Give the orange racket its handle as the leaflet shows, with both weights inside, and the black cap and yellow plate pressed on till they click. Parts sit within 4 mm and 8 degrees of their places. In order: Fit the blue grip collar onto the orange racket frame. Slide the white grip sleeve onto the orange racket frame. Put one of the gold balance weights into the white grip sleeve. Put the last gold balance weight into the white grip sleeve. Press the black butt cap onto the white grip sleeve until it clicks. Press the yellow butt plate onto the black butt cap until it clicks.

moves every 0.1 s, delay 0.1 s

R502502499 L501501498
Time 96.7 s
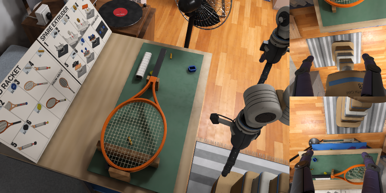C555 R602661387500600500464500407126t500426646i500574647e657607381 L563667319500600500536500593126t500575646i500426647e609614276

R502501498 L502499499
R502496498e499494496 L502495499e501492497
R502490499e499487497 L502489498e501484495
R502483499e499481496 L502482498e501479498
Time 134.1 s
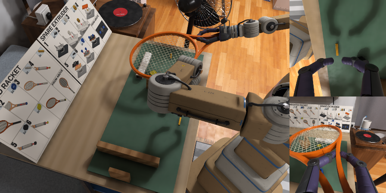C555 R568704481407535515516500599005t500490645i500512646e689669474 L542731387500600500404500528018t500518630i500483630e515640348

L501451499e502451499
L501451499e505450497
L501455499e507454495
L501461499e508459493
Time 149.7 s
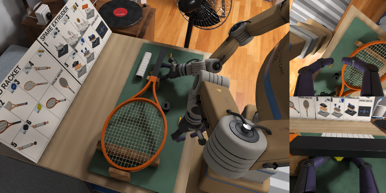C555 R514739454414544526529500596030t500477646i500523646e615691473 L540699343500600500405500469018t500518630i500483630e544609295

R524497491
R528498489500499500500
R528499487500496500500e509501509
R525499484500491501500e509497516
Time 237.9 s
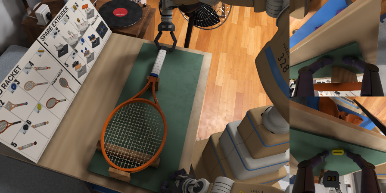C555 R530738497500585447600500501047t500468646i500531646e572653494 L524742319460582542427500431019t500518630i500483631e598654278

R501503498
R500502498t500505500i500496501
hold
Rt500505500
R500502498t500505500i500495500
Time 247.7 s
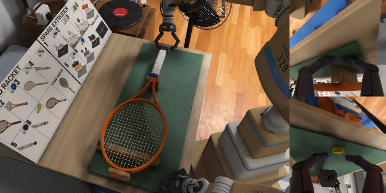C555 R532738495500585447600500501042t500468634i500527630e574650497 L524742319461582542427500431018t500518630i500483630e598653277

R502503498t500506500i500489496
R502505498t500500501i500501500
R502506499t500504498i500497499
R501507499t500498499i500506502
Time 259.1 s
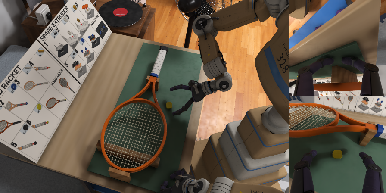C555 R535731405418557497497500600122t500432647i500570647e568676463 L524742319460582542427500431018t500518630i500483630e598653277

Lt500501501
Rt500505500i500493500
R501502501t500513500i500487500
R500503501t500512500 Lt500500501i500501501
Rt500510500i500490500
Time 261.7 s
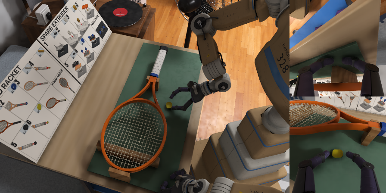C555 R535733405418558495494500600043t500470646i500530647e566673461 L524742319461582542427500431018t500517630i500483630e598653277

hold
R498507500500499500500
R494511499
R492513499
R493512500t500505500i500495500
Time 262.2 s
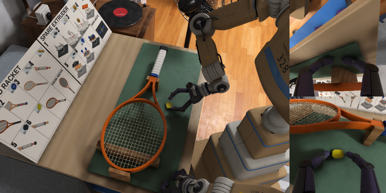C555 R532737405418557494493500600044t500470646i500530647e563669457 L524742319460582542427500431018t500517630i500483630e598653277

R496508501
Rt500505500i500495500
R501501500500500500500t500505500i500495500
Rt500505500i500495500
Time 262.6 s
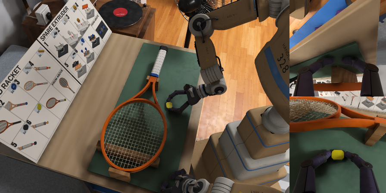C555 R531738405418557494493500600034t500475646i500525647e561667454 L524742319460582542427500431018t500517630i500483630e598653277

Rt500500501i500499500
Rt500502499i500495498
Rt500506498i500490497
Rt500509497i500487496 L501499501
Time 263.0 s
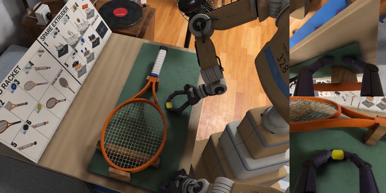C555 R531738405418557494493500600031t500476646i500523646e562667454 L524742319460582542427500431018t500517630i500483630e598653277

R501497500t500509497 L502490500
R501492500t500510497i500487496 L502483500
R501485501t500509497 L501489500
R501479504499501500500 L501503501t500500499
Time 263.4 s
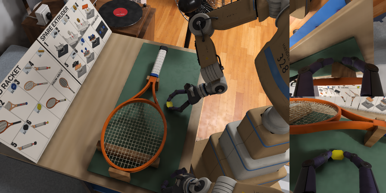C555 R532736405418558494493500600029t500477646i500523646e562668456 L525737319460582542427500431018t500518631i500483630e598651275

R502479513493504497500 L501510501
R504483522487508493500 L501512501
R505490527483510491500 L501510501
R506496529482510491500 L501508500
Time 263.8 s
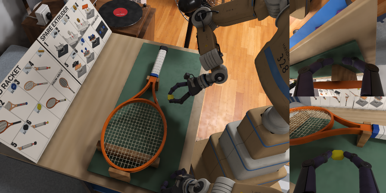C555 R533728411422563493502512599029t500477646i500523646e568671470 L525741319461582542427501431018t500518630i500483630e598652276

R505499527482510491500 L501506499
R505502527483510490500e488444526 L501506499
R505504531482511489500e495438531 L502506499t500500501i500501501
R505504534481512489500 L502506499
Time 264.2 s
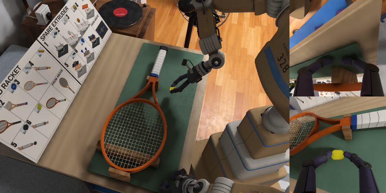C555 R535727422430570487519535592029t500477646i500523646e566657483 L524742319460581542427500431019t500517629i500482629e598654277

R506503535479513488500e538483553
R508502540476515486500e551488555 Lt500501502
R509501548473519482500e557480552
R511501553472522479500 Li500502502
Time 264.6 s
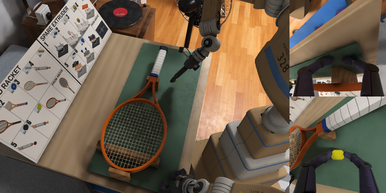C555 R538728437441577477545555570029t500477646i500523646e578646503 L524742319460582542427500431018t500517629i500482630e598654278

R511501554473523477500 Lt500501502
R511502553476523475500 Lt500501503
R510502554477524473500 Li500501502
R509502554478525471500
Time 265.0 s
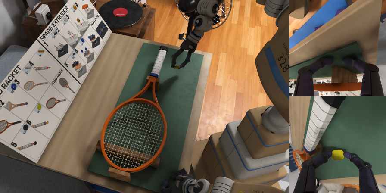C555 R542728459458584464581552527029t500477646i500523646e600638517 L525742319460582542427500431018t500517629i500483630e598654277

R509502553480525471500
R509502554481525470500
R509503552482523472500 Li500502502
R499504545487516481500
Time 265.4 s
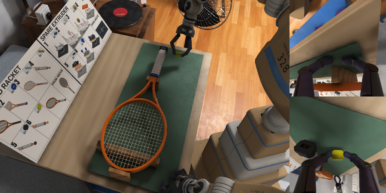C555 R546728481478584450597515484029t500477646i500523646e607636519 L525742319460582542427500431018t500517630i500482630e598654277

R487507536494508490500
R473510520
R464512507
R469509501
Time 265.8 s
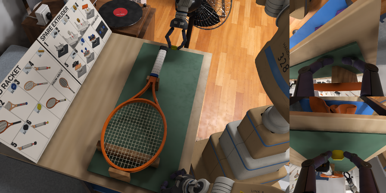C555 R539731494484582444596500472029t500477646i500523646e597639516 L525742319460582542427500431018t500517630i500483631e598654277

R480504500 Lt500502503
R488501502
R490500502
R493501501
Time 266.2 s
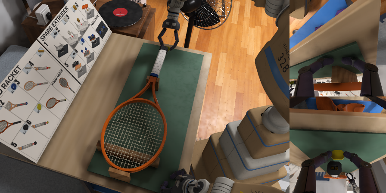C555 R531732495484582445596500472029t500477646i500523646e587642510 L525742319460582542427500431018t500517630i500483631e598654277

hold
hold
hold
hold
hold
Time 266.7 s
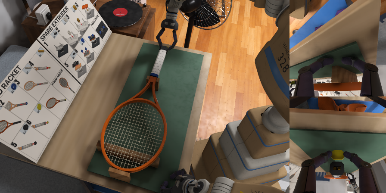C555 R529732495484582445596500472029t500477646i500523646e585643508 L525742319460582542427500431018t500518630i500483631e598654277

Lt500503502
Li500502501
hold
hold
Li500501501
hold
R501500499
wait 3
R500493497 Lt500502503
R499486494500500499500
R499484492
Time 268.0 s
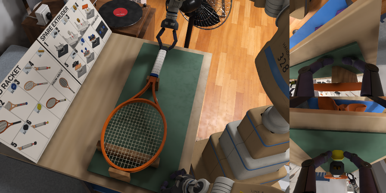C555 R529731495484582445596500472029t500477646i500523646e586642509 L525742319460582542427500431018t500518630i500483630e598654277

R499487493 Lt500503503
R499492493
R499497492
R499500492
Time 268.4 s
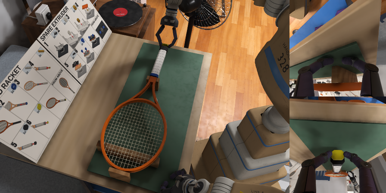C555 R528726492484582445596500472029t500477646i500523646e587639510 L525742319460582542427500431018t500517630i500483630e598654277

R499500492
R499500492
R499500493
hold
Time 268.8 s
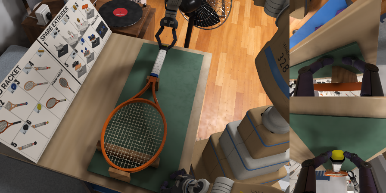C555 R528725489485582445596500472029t500477646i500523646e586639510 L525742319460582542427500431018t500517630i500483630e598654277

R500500497500500500500
Li500501502
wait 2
Rt500505499i500493499
Rt500501500i500499500
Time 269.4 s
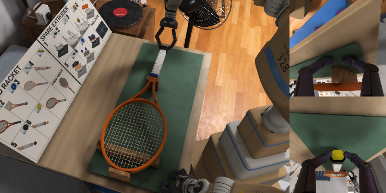C555 R527725489485583446596499472029t500477646i500523646e586639510 L525742319460582542427500431018t500518630i500483631e598654277

Rt500498500i500502500
Rt500496500i500504500
Rt500494500i500506500
Rt500493500i500506500 Li500500502
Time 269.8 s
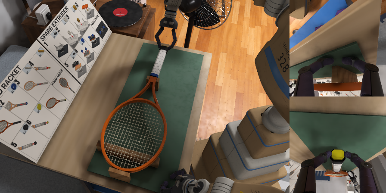C555 R527725488485582445596499472035t500474646i500526647e586639510 L525742319460582542427500431018t500518630i500483631e598654277

Rt500496500
Rt500499500i500501500
R503501502
R507500507
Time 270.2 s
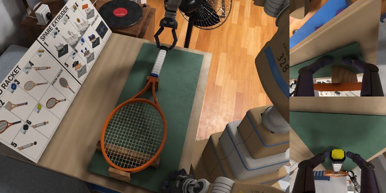C555 R527725488485582445596499472045t500469646i500530647e586639510 L525742319460582542427500431018t500518630i500483631e598654277

R514500507
R521499501
R520500495
R512500492
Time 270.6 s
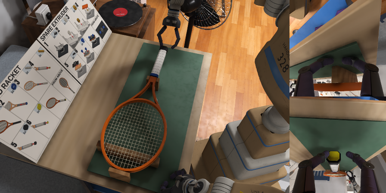C555 R532725490485582446596499472044t500469646i500530647e591638513 L525742319460582542427500431018t500518630i500483631e598654277

R504500491
R500500491 Lt500502502
R499500490
R498500487
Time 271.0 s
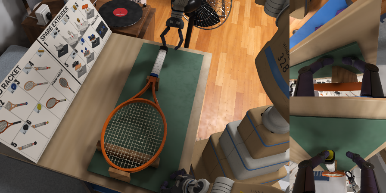C555 R535725488484583446596499471044t500469646i500530647e595638514 L525742319460582542427500431018t500518630i500483631e598654277

R497500487
hold
Li500499502
R498500488
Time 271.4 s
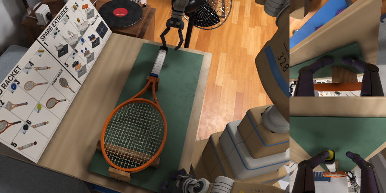C555 R535725488483583447595499469044t500469645i500530647e595638515 L525742319460582542427500431018t500518630i500483630e598654277

Rt500500501
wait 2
R500501496t500500502 L504498499
R502501504 L508488497t500501502i500498502
R506499510 L509480497i500499500
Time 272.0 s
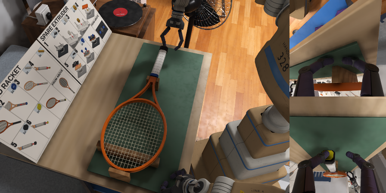C555 R535725488483583447595499469044t500470646i500530647e595638515 L525742319461582542427500431019t500519631i500483631e598654277

R511495513 L510477498t500499499i500500499
R517488509t500500499 L511476499
R519481500 L510477498500500500500t500499499i500501499
R520477495 L509477497t500499499
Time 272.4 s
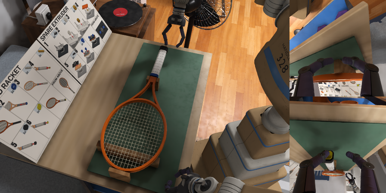C555 R539721492484582446596500472044t500470647i500530647e601636517 L529731318460582542428500431019t500518631i500483631e602645268

R519477493 L508479497
R513484495 L506487498
R507492497 L503493498
hold
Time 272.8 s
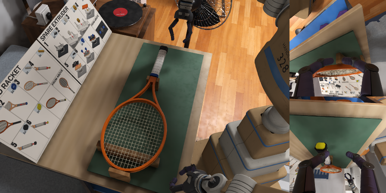C555 R545713490484583446596500472044t500470646i500530647e608635519 L532724317460582541428500431018t500518630i500483631e604641265

R502500499
hold
hold
hold
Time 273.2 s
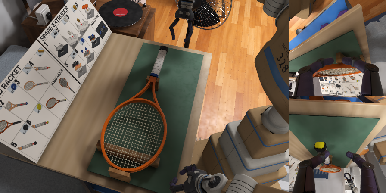C555 R546712490485582445596499472044t500470646i500530647e609635520 L532723317460582542428500431018t500518630i500483631e604641265

R501501499
hold
hold
L502501499
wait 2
